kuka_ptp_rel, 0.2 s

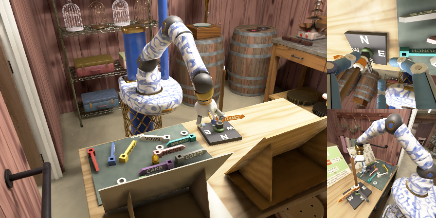R joints -12 43 -14 82 29 77 119, 520 112 143, -32 32 -89, -65 -76 -4, 65, tips 0 -55 146, 23 13 146, -35 20 147. Torso joints 588. Base. Camera 1335 -412 731, -82 32 -48, 38 92 -4

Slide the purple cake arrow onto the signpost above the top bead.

PTP_REL {A1 3.04, A2 -0.23, A3 -2.39, A4 1.78, A5 1.47, A6 -3.04, A7 1.31}
GRIP(65.0)
